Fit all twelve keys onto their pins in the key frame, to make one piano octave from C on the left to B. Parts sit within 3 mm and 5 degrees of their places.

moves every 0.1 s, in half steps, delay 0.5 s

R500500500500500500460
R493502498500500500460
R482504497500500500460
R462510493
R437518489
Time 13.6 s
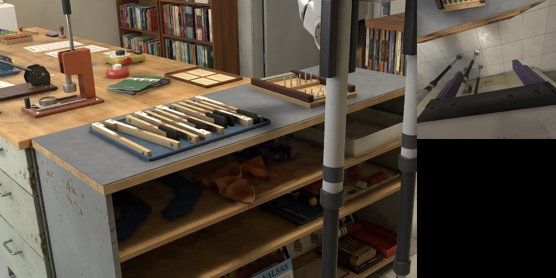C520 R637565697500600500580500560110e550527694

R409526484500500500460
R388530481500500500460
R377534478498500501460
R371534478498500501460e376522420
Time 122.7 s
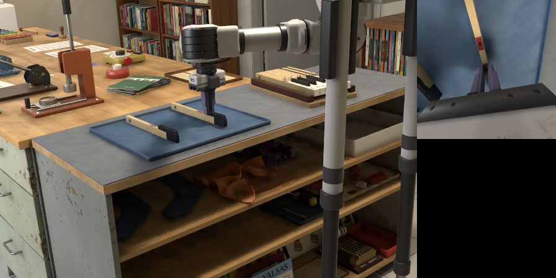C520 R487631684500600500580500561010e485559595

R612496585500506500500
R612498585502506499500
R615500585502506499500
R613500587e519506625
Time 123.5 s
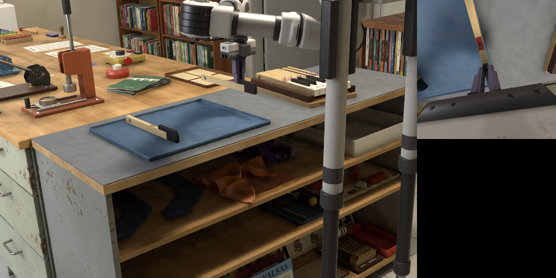C520 R519614708500600499582501558010e485550629

R612500585503506500500
R612498585
R612498585502504499500
R608500583
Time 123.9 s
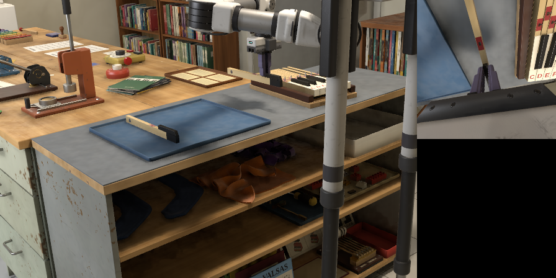C520 R541614726500600499584500555010e493551654

R596504573
R577508560
R551512540
R525514523
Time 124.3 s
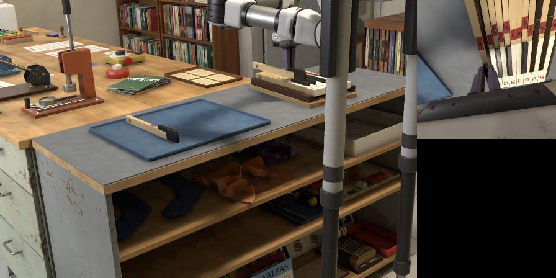C520 R564614743500600500585500552010e509551677

R509510511
R503506503501500502500
hold
hold
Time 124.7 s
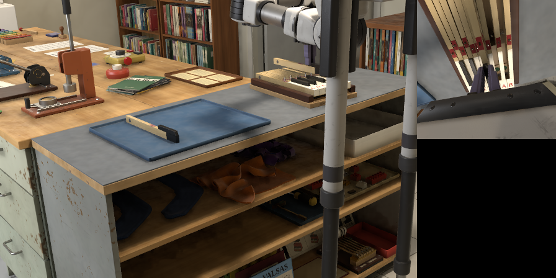C520 R583615757500600500586500551010e524553690

hold
R500500500
R500502500
R500504500
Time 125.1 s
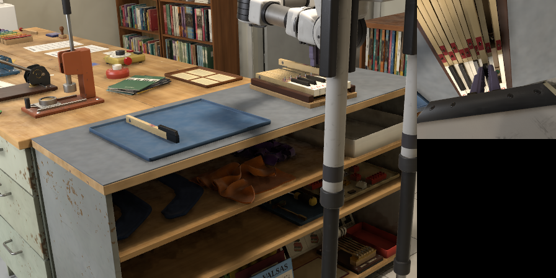C520 R585617758500600500586500551010e526554691

R500506500
R500510500
R500512500
hold
hold
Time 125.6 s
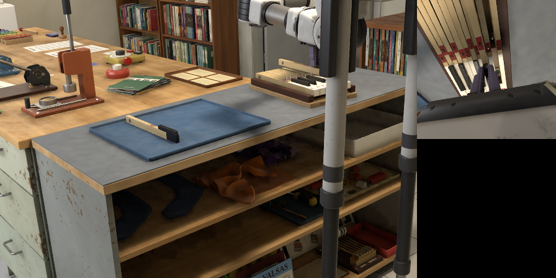C520 R585617758500600500586500551010e526554691

hold
R500506500
R500514500
R500522500
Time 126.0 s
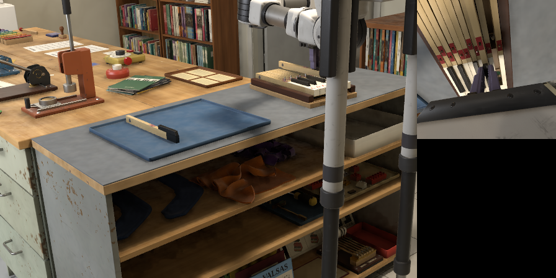C520 R585619758500600500586500551010e526555691

R498524501
R498522501
R500518500
R500514500
R500510500500500500510
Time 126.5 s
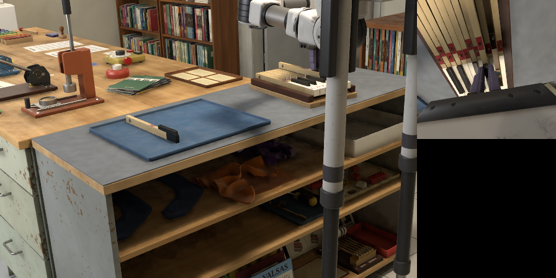C520 R585621758500600500586500551010e526556691

R500504500500500500505
hold
hold
hold
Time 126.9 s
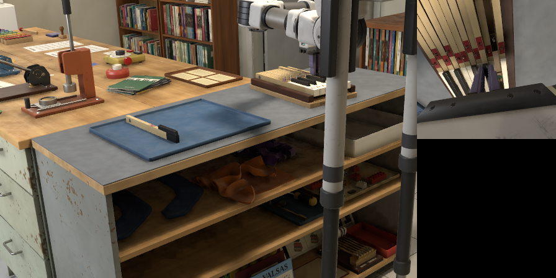C520 R585626758500600500586500551010e526558691

hold
hold
hold
R500488500500500500509
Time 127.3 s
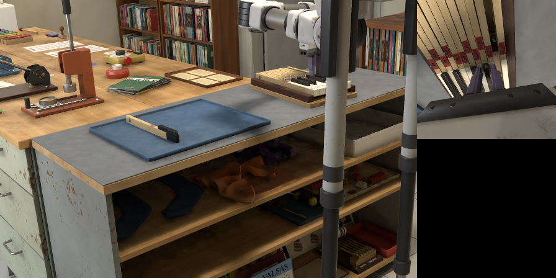C520 R585626758500600500586500551020e526558691

R495476497
R476468481
R451470463500496500500
R423478443500486500500
R403488429500474500500
